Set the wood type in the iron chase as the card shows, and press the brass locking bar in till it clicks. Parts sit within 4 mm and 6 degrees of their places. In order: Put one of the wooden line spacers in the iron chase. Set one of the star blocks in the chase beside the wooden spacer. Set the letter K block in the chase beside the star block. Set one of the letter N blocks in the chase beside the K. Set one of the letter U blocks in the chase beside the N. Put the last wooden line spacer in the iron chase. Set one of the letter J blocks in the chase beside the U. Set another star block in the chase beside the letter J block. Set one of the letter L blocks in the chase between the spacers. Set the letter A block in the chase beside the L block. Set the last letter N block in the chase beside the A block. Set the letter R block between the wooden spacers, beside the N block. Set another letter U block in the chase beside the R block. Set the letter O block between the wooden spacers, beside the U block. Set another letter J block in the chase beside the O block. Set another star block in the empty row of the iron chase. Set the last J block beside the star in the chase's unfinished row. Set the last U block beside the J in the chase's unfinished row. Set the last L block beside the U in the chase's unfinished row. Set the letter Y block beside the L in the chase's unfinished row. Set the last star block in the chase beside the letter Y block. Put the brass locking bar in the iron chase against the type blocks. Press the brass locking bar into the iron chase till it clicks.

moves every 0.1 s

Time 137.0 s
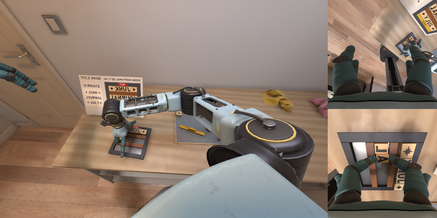C550 R448640321500600500516500599022t519482630i519520632m481594614r481406614e524580329 L387553309500600500581500559112t519566631i519434631m481434631r481566631e401511235 E464550

Rt500491500i500506500
Rt500488500i500508500
Rt500495500i500504500
Rt500502501i500500499
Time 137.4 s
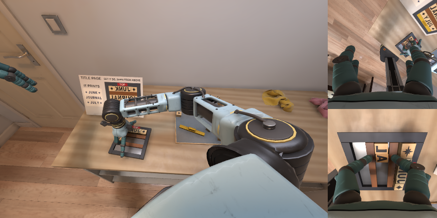C550 R448640321500600500516500599038t519472630i519526632m481594614r481406614e524580329 L387553309500600500581500559112t519566631i519434631m481434631r481566631e401511235 E464550

hold
Ri500498500
Ri500499500
Rt500501500
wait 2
R501490499
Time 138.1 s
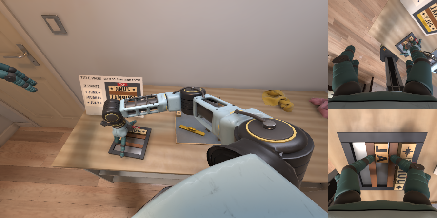C550 R448640321500600500516500599032t519476631i519524631m481594614r481406614e524580329 L387553309500600500581500559112t519566631i519434631m481434631r481566631e401511235 E464550

R504481501
R519478506500499500500
R536482512
R552489517500498499500
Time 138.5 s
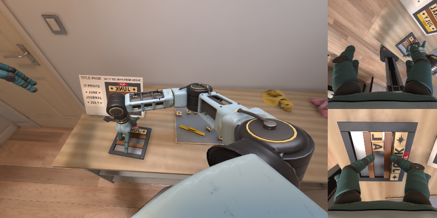C550 R455633324499600500515500599032t519476631i519524631m481594614r481406614e530578331 L387553309500600500581500559112t519566631i519434631m481434631r481566631e402511235 E464550

R561495521500498499500e557489509
R564498522500498499500
R565500522500498499500
R565500522500498499500
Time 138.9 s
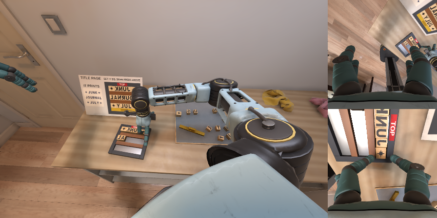C550 R474632330499600500512500599032t519476631i519524631m481594614r481406614e551574333 L387553309500600500581500559112t519566631i519434631m481434631r481566631e401511235 E464550

R566500522499497499500
R566500522
R566500522500498499500
R566501522500498499500
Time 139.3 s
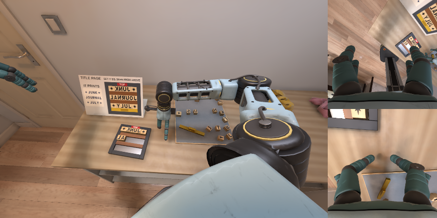C550 R496633338499600500510500600032t519476631i519524631m481594614r481406614e572567329 L387553310500600500581500559112t519566631i519434631m481434631r481566631e401511235 E464550

R565500522500497499500
R565500522
R564500522500498499500
R564500522500498499500
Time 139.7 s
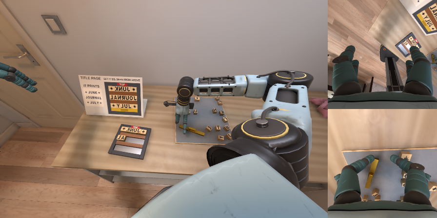C550 R521633347499600500506500600032t519476631i519524631m481594614r481406614e588557320 L387553310500600500581500559112t519566631i519434631m481434631r481566631e401512235 E464550

R564499522500498500500
R565499522500498500500
R565499521500498499500
R565500521501498499500e515484479
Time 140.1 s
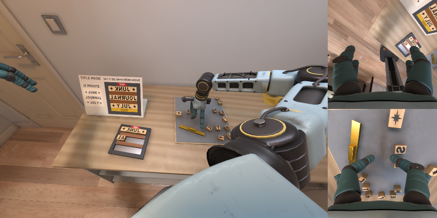C550 R544633355500600499504501600032t519476631i519524631m481594614r481406614e596548311 L387553310500600500581500559112t519566631i519434631m481434631r481566631e401512235 E464550

R564499522501498499500
R564499522501498500500
R563499521500497500500
R559500520
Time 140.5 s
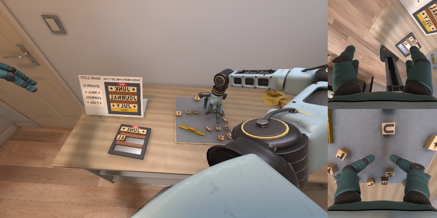C550 R565633363499600499501501600032t519476631i519524631m481594614r481406614e600543304 L386553310500600500581500559112t519566631i519434631m481434631r481566631e401512235 E464550

R553500517500498499500
R541499513
R530499510501499499500
R517499505
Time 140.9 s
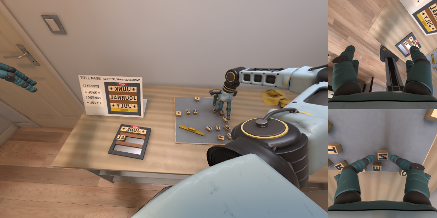C550 R579633368499600499499501600032t519476631i519524631m481594614r481406614e600543303 L386553310500600500581500559112t519566631i519434631m481434631r481566631e401512235 E464550

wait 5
R500499499
hold
hold
hold
hold
R499499498
hold
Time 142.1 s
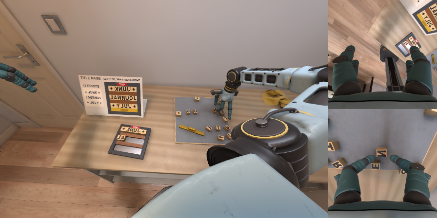C550 R580633369500600500499500600032t519476631i519524631m481594614r481406614e600543303 L386553310500600500581500559112t519566631i519434631m481434631r481566631e401512235 E464550

hold
hold
R499506498
R499513497
R499517497
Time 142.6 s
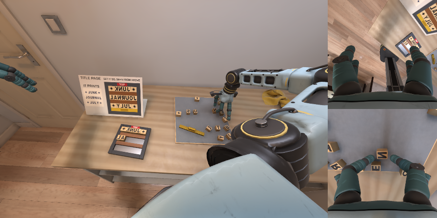C550 R580636368500600500499500600032t519476631i519524631m481594614r481406614e600543304 L386553310500600500581500559112t519566631i519434631m481434631r481566631e401512235 E464550

R499516498
R500510498
hold
hold
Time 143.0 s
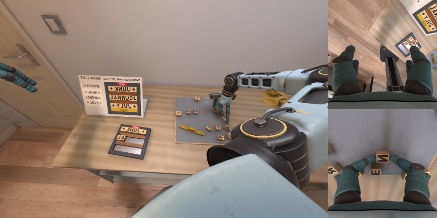C550 R580640368500600500499500600032t519476631i519524631m481594614r481406614e599544305 L386553310500600500581500559112t519566631i519434631m481434631r481566631e401512235 E464550

hold
Rt500506500i500494500
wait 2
Ri500497500
Rt500503499i500495499
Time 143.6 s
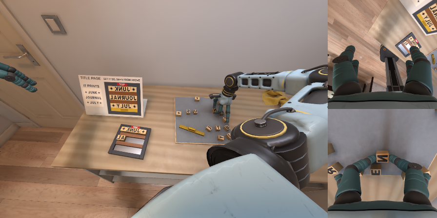C550 R580640368500600500499500600024t519481632i519520632m481594614r481406614e599544305 L386553310500600500581500559112t519566631i519434631m481434631r481566631e401512235 E464550

Rt500504499i500493499
Rt500505498i500492498
Ri500491497
Rt500506498i500490497
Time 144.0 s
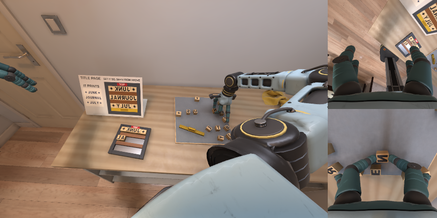C550 R580640368500600500499500600022t519481631i519519632m481594614r481406614e599544305 L386553310500600500581500559112t519566631i519434631m481434631r481566631e401512235 E464550

hold
hold
R499490499
R497480498
R486473494
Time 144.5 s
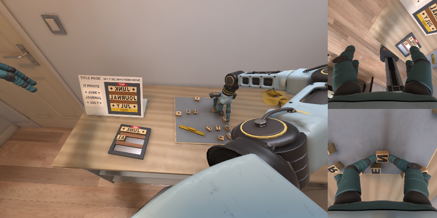C550 R580637368500600500499500600022t519481631i519519632m481594614r481406614e600543304 L386553310500600500581500559112t519566631i519434631m481434631r481566631e401512235 E464550

R473473488500501500500
R457481482500502500500
R446490479
R440497476500502500500
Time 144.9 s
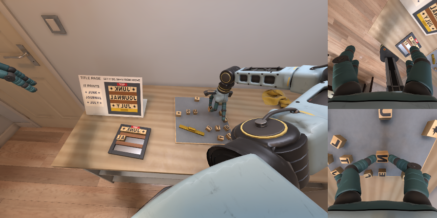C550 R570630364500600500500500600022t519481631i519519632m481594614r481406614e600541303 L386553310500600500581500559112t519566631i519434631m481434631r481566631e401512235 E464550

R438500475499502500500
R438500475499503501500
R437500475500503501500
R437500475
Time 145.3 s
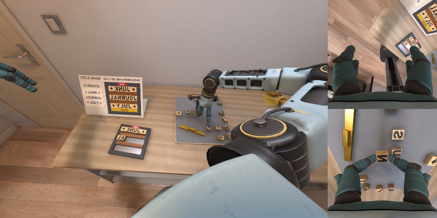C550 R546631355500600500504500600022t519481631i519519632m481594614r481406614e598545308 L386553310500600500581501559112t519566631i519434631m481434631r481566631e401512235 E464550

R437500475500502501500
R438500475500502501500
R438500475500502500500
R438500474500502500500
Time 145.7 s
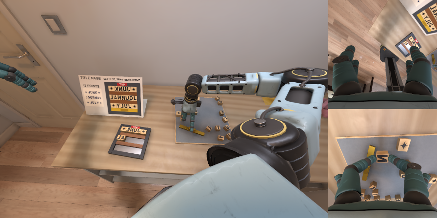C550 R524631347500600500506500600022t519481631i519519632m481594614r481406614e591554316 L387553310500600500581501559112t519566631i519434631m481434631r481566631e401512235 E464550

R437500474500502501500e461529530
R437500474500502501500
R437499475500502501500
R438500475500503501500
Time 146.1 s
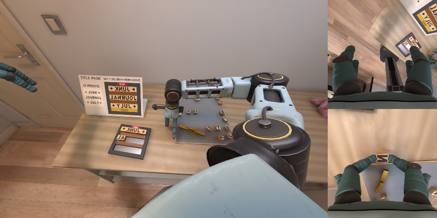C550 R503631338500600500509500600022t519481631i519519632m481594614r481406614e577564326 L387553310500600500581501559112t519566631i519434631m481434631r481566631e401511235 E464550

R438500475
R438500475500502500500
R438500474500502500500
R438500474500502500500
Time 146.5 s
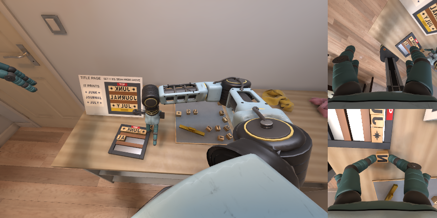C550 R484631331500600499511500599022t519481631i519519632m481594614r481406614e557573332 L387553310500600500581501559112t519566631i519434631m481434631r481566631e401511235 E464550

R439500475501502501500
R443500477501502501500e441509499
R450500479501502501500
R461499484
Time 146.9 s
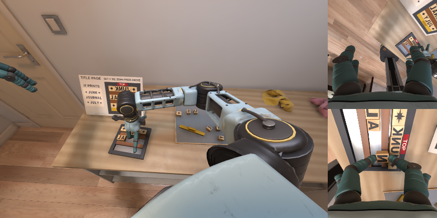C550 R461632322501600500514500599022t519481631i519519632m481594614r481406614e537577333 L387553310500600500581500559112t519566631i519434631m481434631r481566631e401511235 E464550

R473500488500501501500
R485500493
hold
R499499499
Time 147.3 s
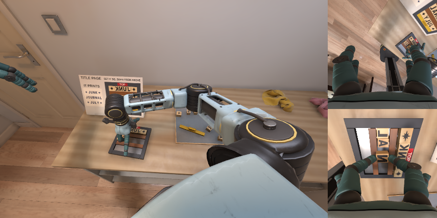C550 R454632319500600500515500599022t519481631i519519632m481594614r481406614e529578331 L387553309500600500581500559112t519566631i519434631m481434631r481566631e401511235 E464550

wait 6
R501500500
hold
hold
hold
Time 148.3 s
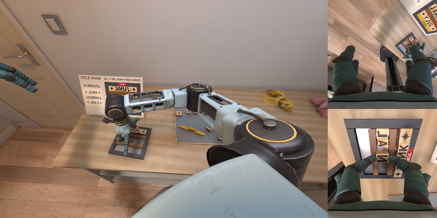C550 R454632320500600500515500599022t519481631i519519632m481594614r481406614e530578331 L387553309500600500581500559112t519566631i519434631m481434631r481566631e401511235 E464550

R501505500
R501510501
R501515501
R500516500
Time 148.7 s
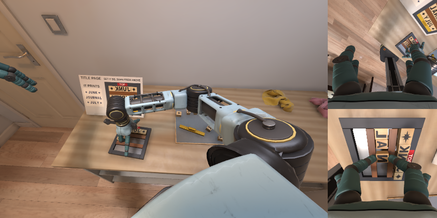C550 R454635320500600500515500599022t519481631i519519632m481594614r481406614e530579331 L387553310500600500581500559112t519566631i519434631m481434631r481566631e401511235 E464550

R500514499
R500512499
R499507500
R498504500
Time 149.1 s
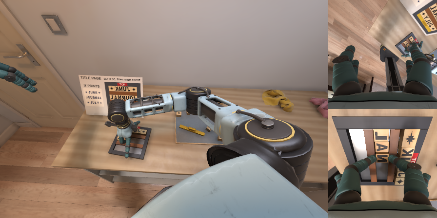C550 R454639320500600500515500599022t519481631i519519632m481594614r481406614e529581330 L387553310500600500581500559112t519566631i519434631m481434631r481566631e401511235 E464550

hold
hold
hold
Rt500494500i500506500
Rt500491500i500507500
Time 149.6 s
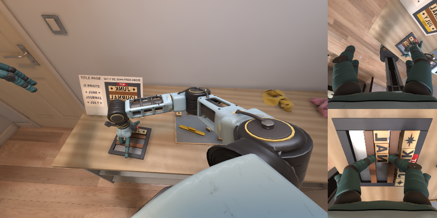C550 R453640320500600500515500599026t519479631i519521632m481594614r481406614e529581330 L387553309500600500581500559112t519566631i519434631m481434631r481566631e401511235 E464550

Rt500488500i500507500
Rt500496500
Rt500502500i500500499
Rt500505500
